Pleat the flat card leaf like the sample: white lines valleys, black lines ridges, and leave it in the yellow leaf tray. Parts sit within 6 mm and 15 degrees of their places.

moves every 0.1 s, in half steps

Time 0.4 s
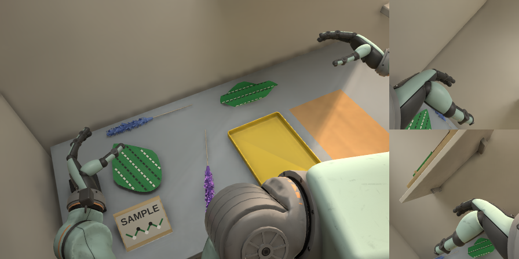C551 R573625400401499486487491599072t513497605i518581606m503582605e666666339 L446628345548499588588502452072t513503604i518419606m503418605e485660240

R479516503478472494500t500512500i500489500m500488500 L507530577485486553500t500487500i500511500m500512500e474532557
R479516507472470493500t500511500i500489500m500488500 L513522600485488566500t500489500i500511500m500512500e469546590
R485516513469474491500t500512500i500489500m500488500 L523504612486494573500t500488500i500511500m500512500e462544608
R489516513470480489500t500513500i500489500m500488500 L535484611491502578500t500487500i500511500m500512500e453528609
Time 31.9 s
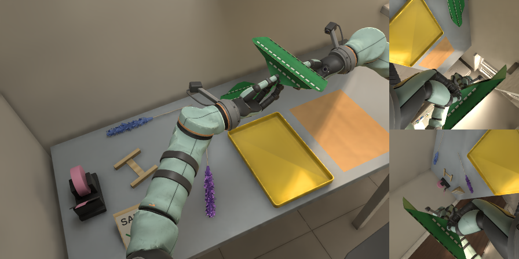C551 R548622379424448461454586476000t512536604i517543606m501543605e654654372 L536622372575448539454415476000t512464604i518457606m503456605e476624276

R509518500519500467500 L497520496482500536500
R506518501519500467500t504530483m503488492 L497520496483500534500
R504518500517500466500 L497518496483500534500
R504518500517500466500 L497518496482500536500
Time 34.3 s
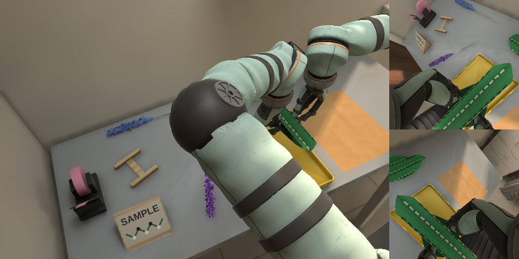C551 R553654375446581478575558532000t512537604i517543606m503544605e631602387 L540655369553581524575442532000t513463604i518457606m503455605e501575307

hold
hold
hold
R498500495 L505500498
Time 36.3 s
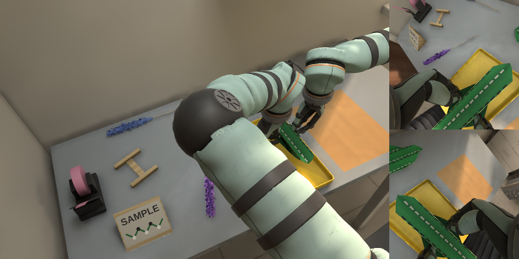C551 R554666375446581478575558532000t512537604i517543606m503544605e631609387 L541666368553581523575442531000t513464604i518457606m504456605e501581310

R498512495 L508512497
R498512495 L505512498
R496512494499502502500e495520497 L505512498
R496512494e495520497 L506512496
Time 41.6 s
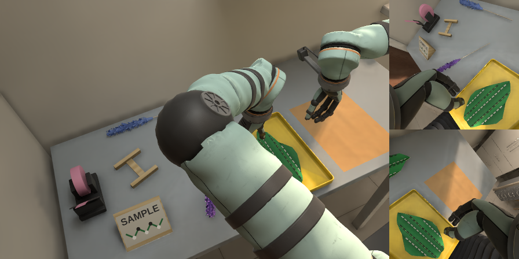C551 R565660379451585479579553530014t513526605i518553605m504553605e639604389 L528661363550585518578447532014t513474604i518447605m504448605e497575304

hold
hold
hold
hold
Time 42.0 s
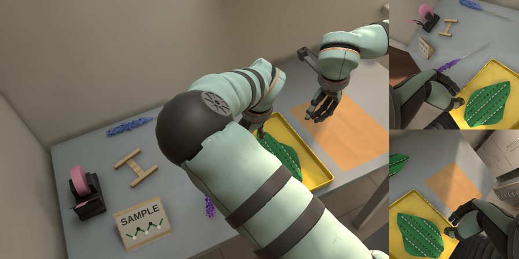C551 R565661379451585479579553530014t513526605i518553605m504553605e639604389 L528661364550585518578447532014t513474604i518447605m504448605e497575304

done
